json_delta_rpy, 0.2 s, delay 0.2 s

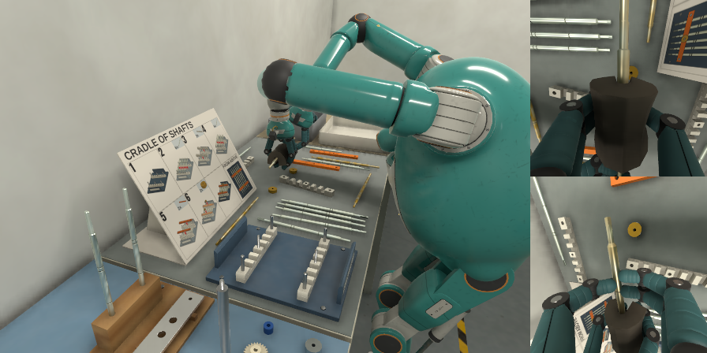R 489 -109 125, 32 4 -95, -95 2 -32, 2, tips 0 -11 129, 12 8 130, -12 9 131. L 479 -21 99, -7 0 -100, 100 0 -7, 13, tips 0 19 146, 12 -11 147, -12 -11 147. Base. Camera 128 962 554, 35 -83 -43, -92 -39 1

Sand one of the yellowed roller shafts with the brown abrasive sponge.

{"right": {"position": {"x": -0.7, "y": -0.1, "z": 0.0}, "rotation": {"roll": 0.1, "pitch": 4.2, "yaw": -0.2}, "grip": 0.00, "middle": {"middle_x": 0.0, "middle_y": -0.8, "middle_z": -0.9}}, "left": {"position": {"x": 1.8, "y": 35.2, "z": 0.3}, "rotation": {"roll": -0.1, "pitch": -4.3, "yaw": 0.0}, "grip": 0.00}}
